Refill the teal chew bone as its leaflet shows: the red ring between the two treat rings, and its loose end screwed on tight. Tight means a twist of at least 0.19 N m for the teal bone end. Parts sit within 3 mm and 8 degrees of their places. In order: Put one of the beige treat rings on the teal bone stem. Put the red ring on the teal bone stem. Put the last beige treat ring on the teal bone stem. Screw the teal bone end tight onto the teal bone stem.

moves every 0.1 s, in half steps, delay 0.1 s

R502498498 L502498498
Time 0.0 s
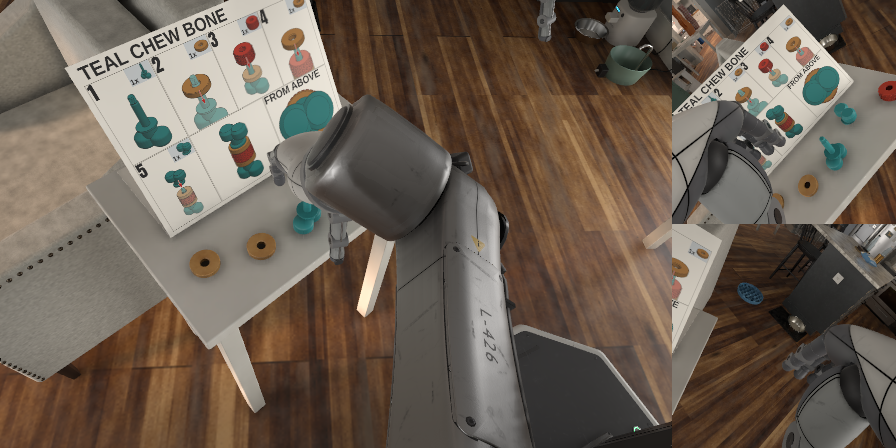C557 R575597412500600500457500590104t509490633i525612635m507613635r489613631e664537428 L503610326500600500543500410104t509510633i525388635m506387635r489387631e520543216

B500503501
B499510502
R502498498 B499520505
L498500496 B498531507
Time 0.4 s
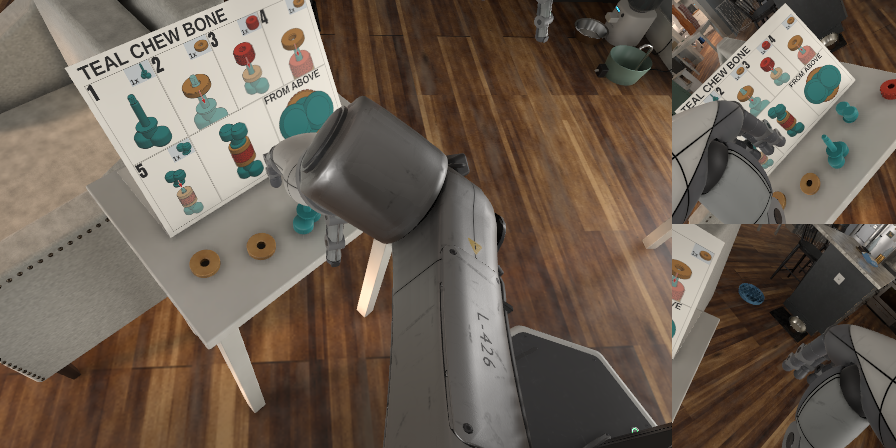C557 R572597410500600500457500590104t509490633i525612635m507613635r489613631e660537426 L500610323500600500544500410104t509510633i525388635m506387635r489387631e517542213

B497540510
B496548512
B496554513
B496559514
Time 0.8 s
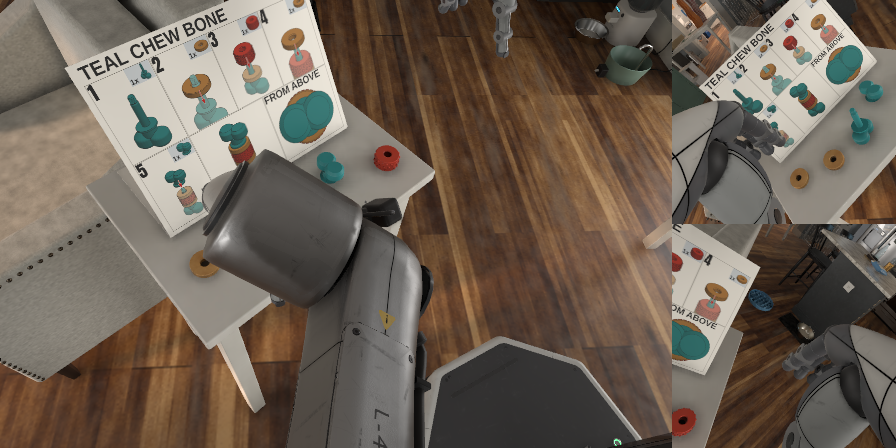C557 R551597397500600500454500589104t509490633i525612635m507613635r489613631e639537416 L481610308500600500546500411104t509510633i525388635m506387635r489387631e503543199

B495561515
B495561515
B496560514
B496556513
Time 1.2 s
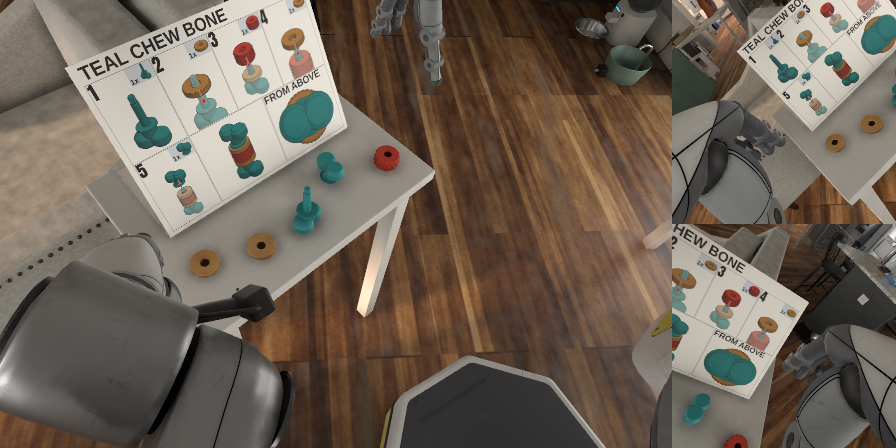C557 R524597380500600500450500587104t509490633i525612635m507613635r489613631e612537403 L458611288500600500550500413104t509510633i525388635m506387635r489387631e485543180

B496551512
B497543511
B498535509
B498525506
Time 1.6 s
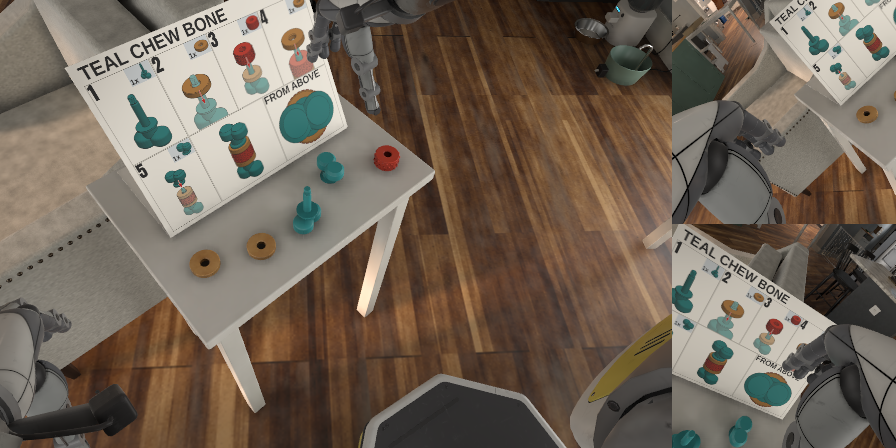C557 R505597366500600500447500585104t509490633i525612635m507613635r489613631e592537393 L442611273500600500553500415104t509510633i525388635m506387635r489387631e472542166

B499515503
hold
hold
hold
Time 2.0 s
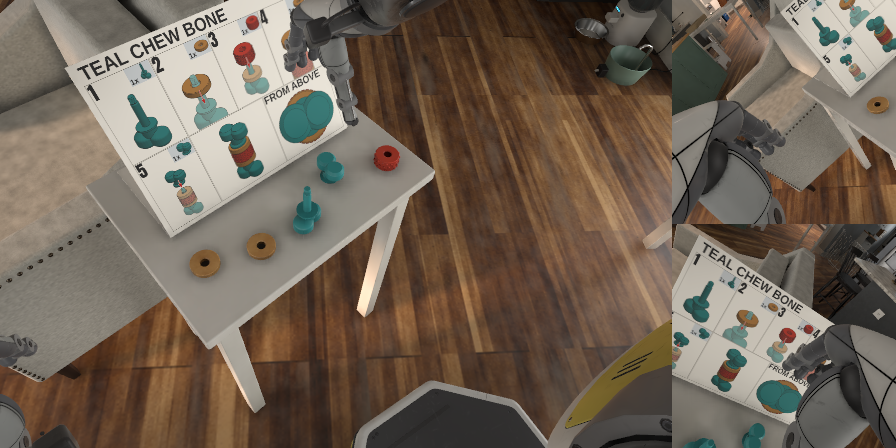C557 R502597364500600500447500585104t509490633i525612635m507613635r489613631e589537391 L440610270500600500553500415104t509510633i525388635m506387635r489387631e469542163

hold
hold
hold
hold
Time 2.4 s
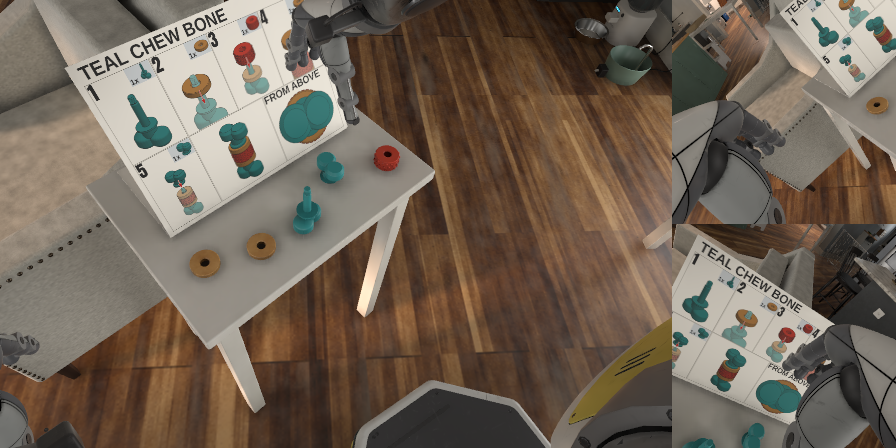C557 R502597364500600500447500585104t509490633i525612635m507613635r489613631e588537390 L439611270500600500553500415104t509510633i525388635m506387635r489387631e469542163

hold
hold
hold
Lr499517501
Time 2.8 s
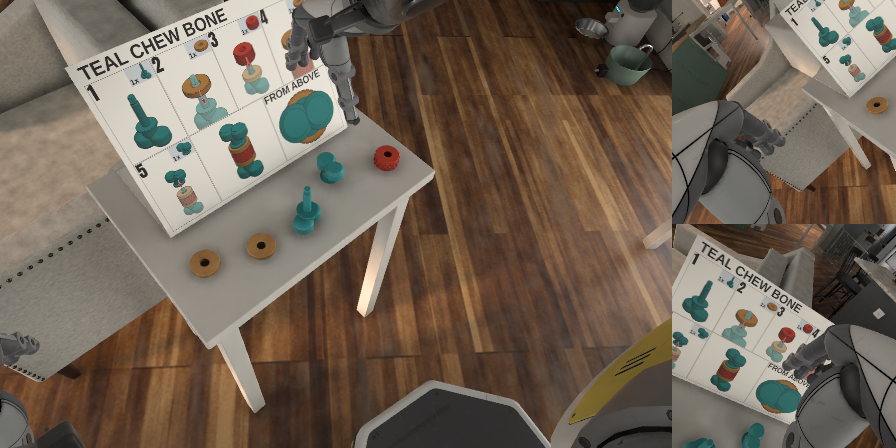C557 R502597364500600500447500585104t509490633i525612635m507613635r489613631e588537390 L440610270500600500553500415104t509510633i525388635m506387635r489387631e469542163

Lr499546491
Li501500500r500565460
Lr501547443
Lr502519454
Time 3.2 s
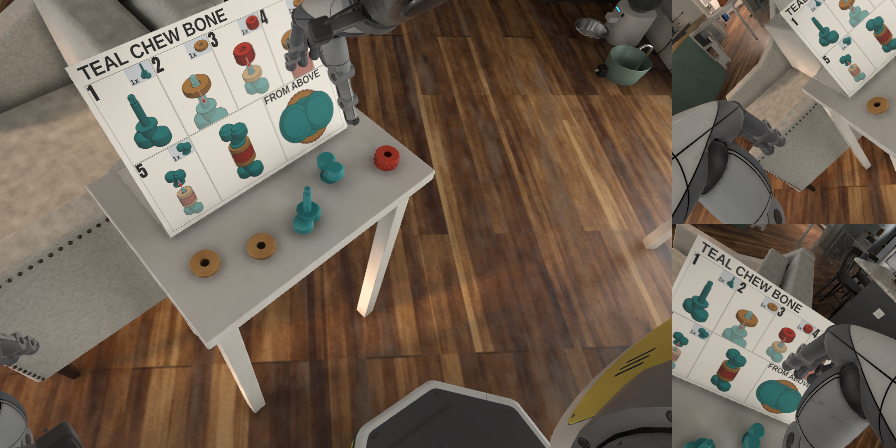C557 R502597364500600500447500585104t509490633i525612635m507613635r489613631e588537390 L439610270500600500553500415104t509510633i526388635m506387635r488455593e469542163

hold
Lr500500494
Rt500501500i500499500m500499500r500499500 L502500498t500497501i500502501m500501500r500500498
R510508507500498500500t501504501i500496501m500496500r500496500 L504514502500502500500t501494501i500505501m500505500e492508508
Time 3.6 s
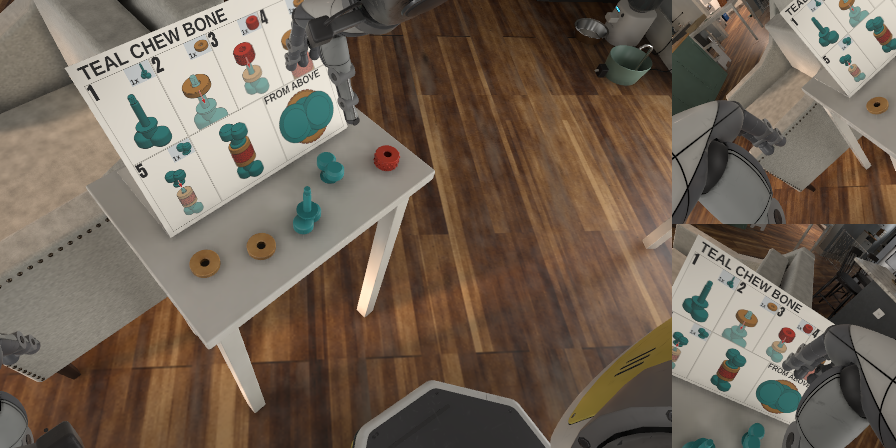C557 R502597364500600500447500585104t509490633i525612635m507612635r489613631e588537390 L439611270500600500553500415104t509510633i526388635m506388635r489456571e469543163

R519520515500494500500t501507500i500493500m500492500r500492500 L506532508500506500500t501491501i500508501m500508500e485526513
R532540530500490500500t501509500i500491500m500490500r500490500 L509558521500510500500t502490500i500508499m500510500e475548521
R544556543500488500500t502510500i500490500m500489500r500490500 L514578533500514500500t500498499i500503498m500505500e462544534
R549564551500486502500t500504500i500494500m500495500r500494500 L521584549500518500500t500498500i500502498m500505500e447532549
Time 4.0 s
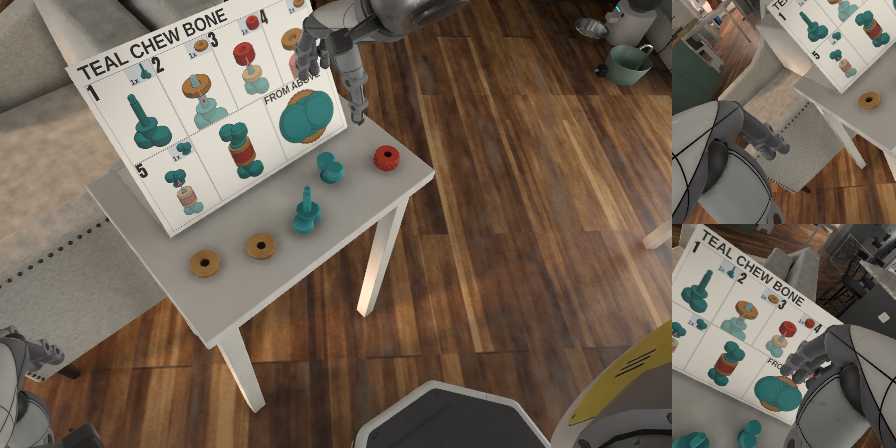C557 R507605370501600500442500581084t510501634i525601636m506601635r489602631e596542394 L441622274501600500548499412084t510499634i525400636m506398635r489456571e465550167

R553568553500484502500t500510501i500495501m500497500r500494500 L527582558502518502500t500498500i500498499
R555570553500484500500t500502500i500499500m500498500r500499500 L534572568502516502500t500499500i500499500m501500500
R553568551500484500500t501503500i500497500m500496500r500497500 L540558574502516500500t500492500i500504500m500503500r500500499
R553568551500484500500t500511500i500494500m500496500 L545544585502518498500t500501500i501500500m500501500r500500501
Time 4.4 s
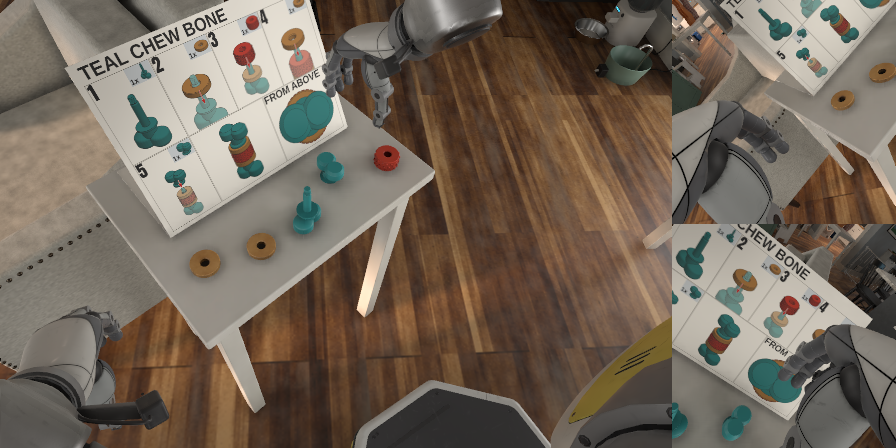C557 R517619381500600500432500574074t511506634i525596636m506597635r489597631e612549399 L447638288500600499537499407080t511497634i525400636m507400635r489456571e454561180

R555570553500484502500t500499500i500501500m500499500r500499500 L551532593502518498500t500491500i500504500m500506500r500500499
R555574553498484502500t500499500i500501500m500499500r500499500 L554520601502520500500t500502500i500499500m500499500r500500501
R555578553498484502500t499495499i500501499 L558512603502520500500
R549580549500484500500 L558508603502520500500
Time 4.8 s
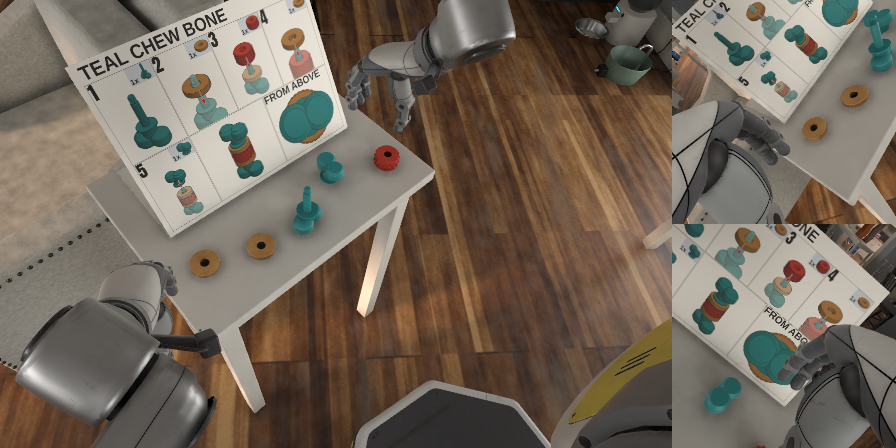C557 R528635392500600500424500565071t512508634i525595636m506595635r489595631e627556400 L457644308500600499524499403077t511495634i526401636m507401635r489457572e448583197

R542580542500484500500 L556506601502518500500
R532576532500486502500 L556508601502518500500
R523568519500488502500 L555512599500518500500
R514554509500492502500 L555520597500518500500
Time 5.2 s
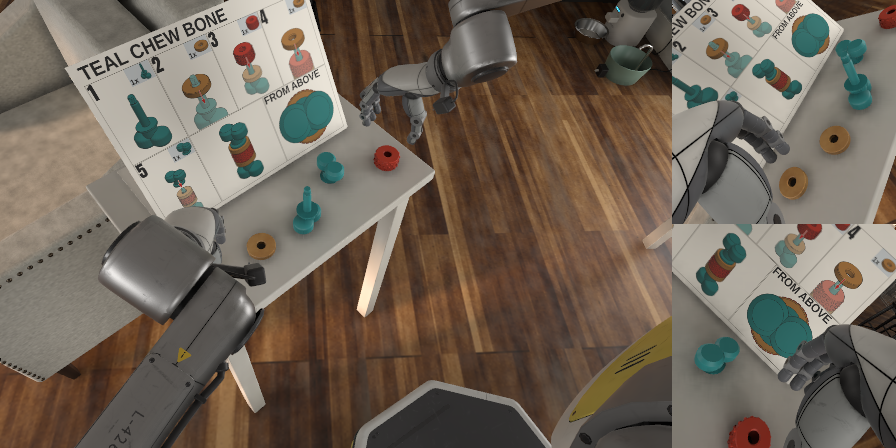C557 R535651399500600500418500557072t511507634i525594635m506595635r489595631e634563399 L468646330500600499510499401080t511496634i526401636m507400635r489456572e446598220

R506536502500494500500 L551528591502518500500
R502520498 L544538577502516500500
R502508498 L533546556502514500500
R502500498 L520544533502510500500
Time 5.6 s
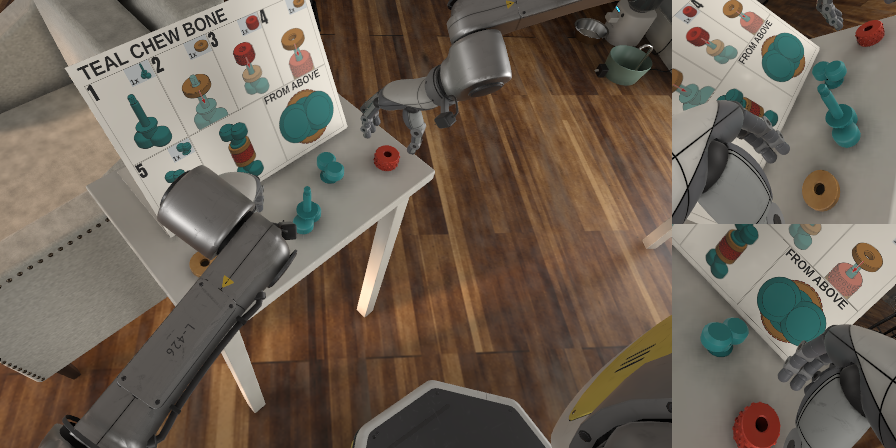C557 R536657400500600500416501554072t511507634i525594635m506595635r489595631e634566399 L477654347500600499499499400080t511496634i526401636m507400635r489456572e450607238

L507536512502506500500
L502524500502504500500
hold
hold
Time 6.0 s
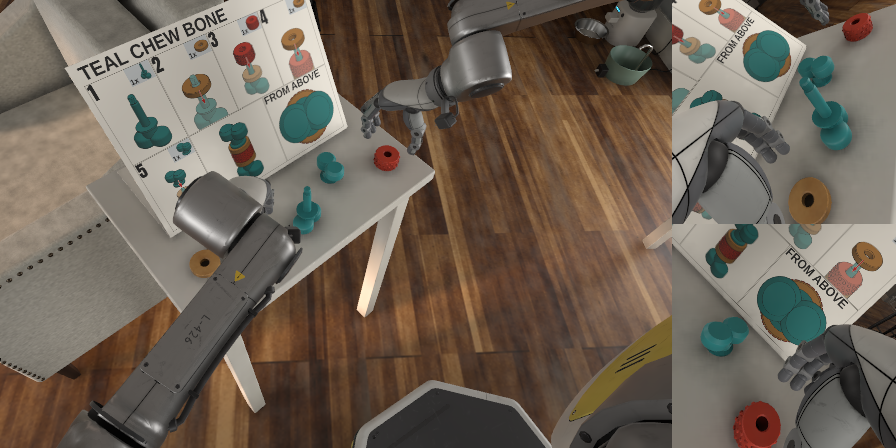C557 R536657400500600500416500554072t511507634i525594635m506595635r489595631e634566399 L478660348500600499495499400080t511496634i526401636m507400635r489456572e451609239

L500498498
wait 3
R500496496 L502496498
hold
hold
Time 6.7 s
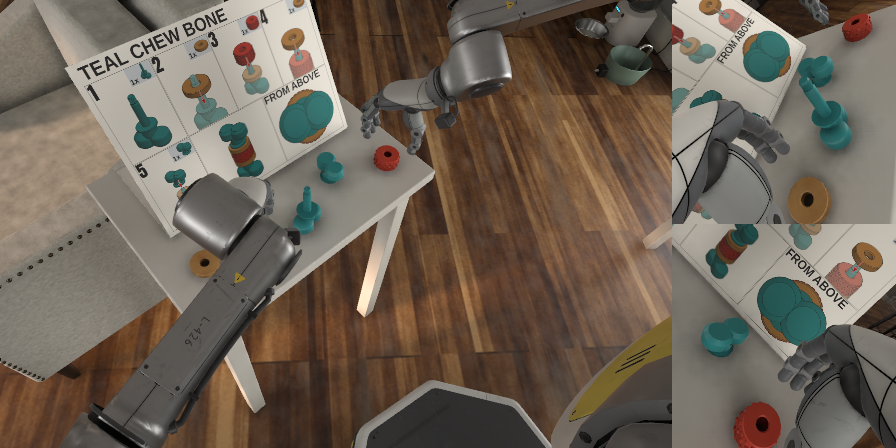C557 R535657399500600500416500554072t511507634i525594635m506595635r489595631e634566399 L478660348500600500495500400080t511496634i526401636m507400635r489456572e451609239

L500498498
hold
R502502498t500503500i500497500m500498500r500498500 L500500498i500501500m500502500
R502514498t501507500i500494500m500495500r500495500 L502514498t501497500i500504500m500505500
R502528498t502510500i500491500m500492500r500492500 L502528498m500505500
R502536498t502511500i500490500m500490500r500490500 L502536498t501497500i500504500m500505500
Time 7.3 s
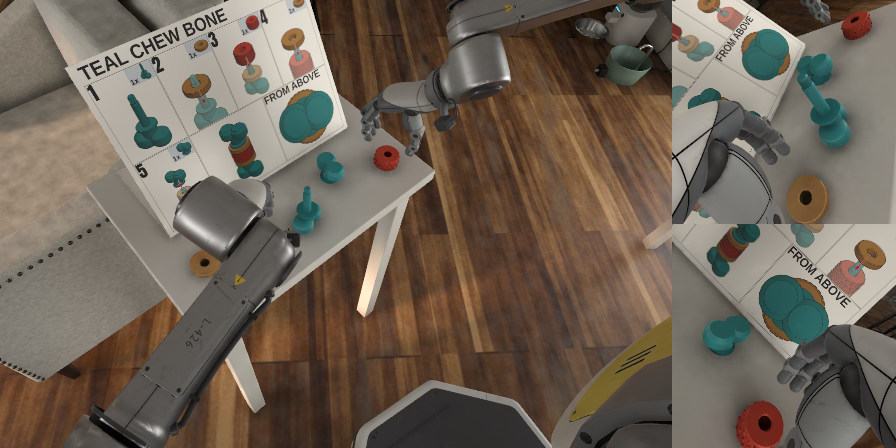C557 R536660399500600500416501554060t512513634i525588635m506590635r489590631e633568398 L478663348500600500495500400074t511494634i526404636m507405635r489456572e452611238

R502538498t502511501i500489501m500489500r500489500 L500538496t501496500i500504500m500505500
R502532496t500499500i500500501m500499500r500494500 L500532496i500504500m500505500
R502522496t500504500i500498500m500499500r500494500 L502522498t501496500i500504500m500505500
R502512500t500508499i500495499m500498500 Lt501496500i500504500m500505500
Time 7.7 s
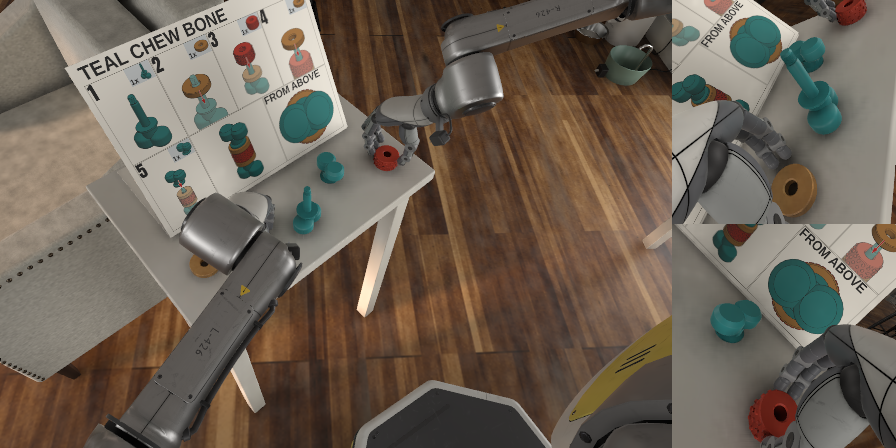C557 R536667399500600500416500554047t513519634i525582636m506583635r489580631e632573397 L478669348500600500495500400064t512490634i526409636m507411635r489456572e455614238

Rt501510499m500495499 Lt501496500i500505500m500505500
Rt500510498i500494499m500496499r500497500 Lt501496500m500505500
Rt501511498i499493499m500496499r500497500 Lt501496500i500505500m500505500
Rt501512498i499492498 L500504496t501496500i500505500m500505500
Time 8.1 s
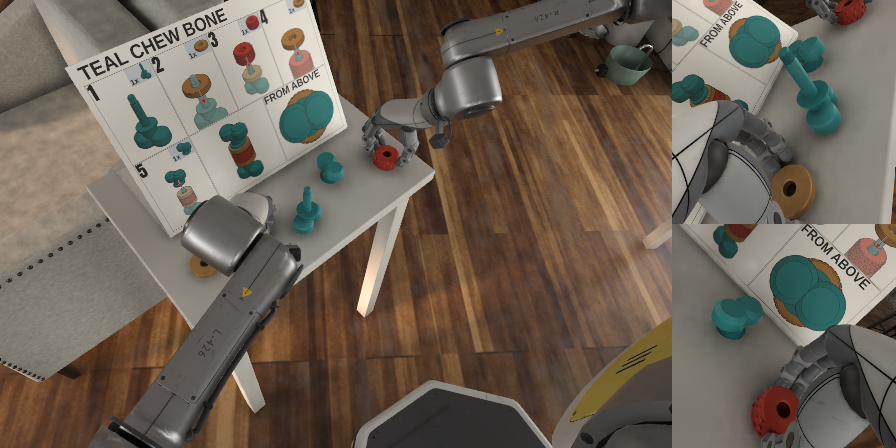C557 R536667399500600500416500554040t514523634i525579635m506580635r489575631e632573397 L478669348500600500495500400055t513485634i526411636m507417635r489456572e455614238

Rt501513498i499491498m500496499 Lt501496500m500505500
R502498498t501514497i499491498m500495499r500499500 Lt501496500i500505500m500505500
Rt501515497i499490498 Lt501496500m500505500
Rt501515497 Lt500501500i500505500m501500500
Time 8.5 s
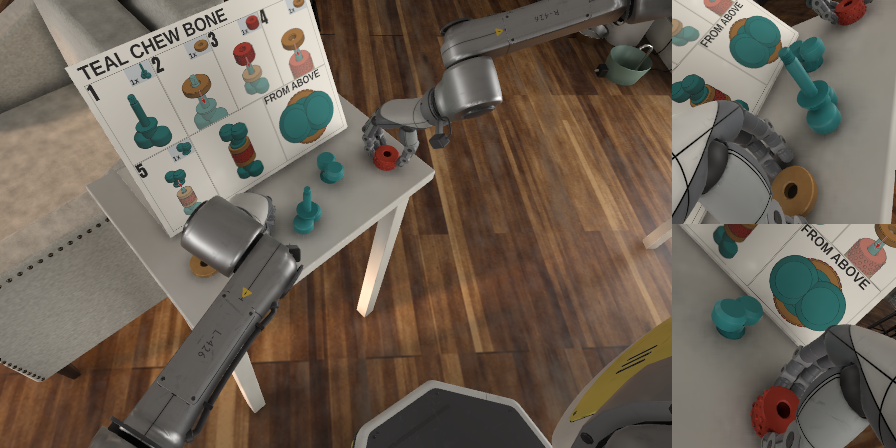C557 R536667399500600500416500554040t514523634i525579635m506579635r489574631e632573397 L478669348500600501495501400049t513483634i526413636m506422635r489456572e455614237

Rt501515497 Lt500501500i500505500m500499500
Rt501515497 Li500505500
Rt501515497
Rt501515497 L500502496i499506500
Rt501515497 L500500496
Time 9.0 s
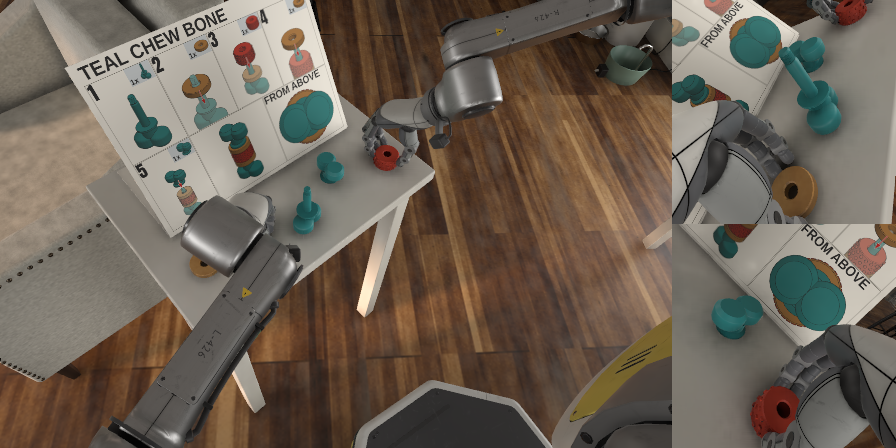C557 R536667399500600500416500554040t514523634i525579635m506579635r489574631e632573397 L478669348500600501495501400049t513484634i526415636m507421635r489456572e455614237

Rt501515497 L500498496i500506500
Rt501515497 Li500506500
Rt501515497 L500494498i500507500
Rt501515497 L502478498i500507500
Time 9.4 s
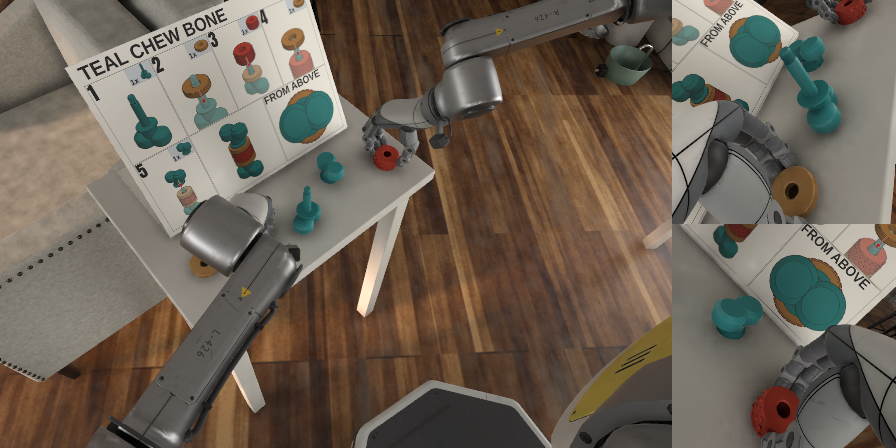C557 R536667399500600500416500554040t514523634i525579635m506579635r489574631e632573397 L478669348500600500495500400046t513484634i526422636m507421635r489456572e454614237

Rt501515497 L502458500t500497500i500502500m500501500
Rt501515497 L502432500t501490499i499503499m500504499r500500498
Rt501515497 L506412502t501483498i499505498m500506498r500500497
Rt501515497 L517402511t501482497i499509497m500507498r500500497
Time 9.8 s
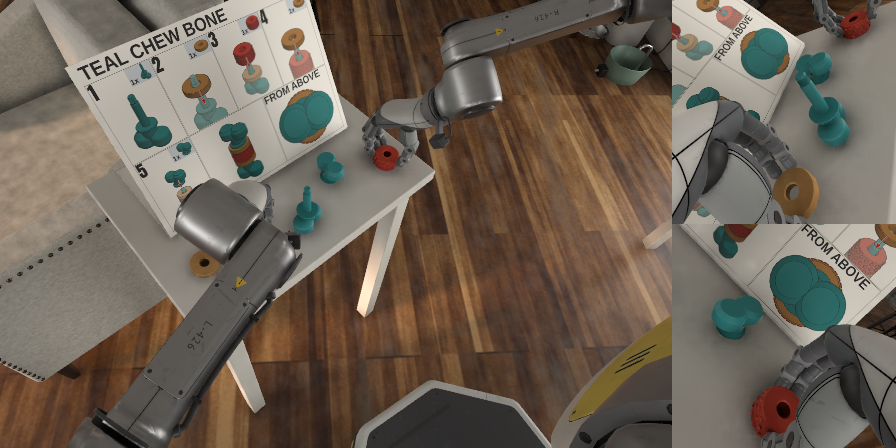C557 R536667399500600500416500554040t514523634i525579635m506579635r489574631e632573397 L478656348499600500495500400043t513482634i526423636m507423635r489456570e451608238

Rt501515497 L535404524t501484497r500500497
Rt500515497 L554424537t501483497i499511498m500507498r500500497
Rt500515497 L565450548t501484497r500500497e509500583
Rt500515497 L566476546t501484497r500500497e518510577
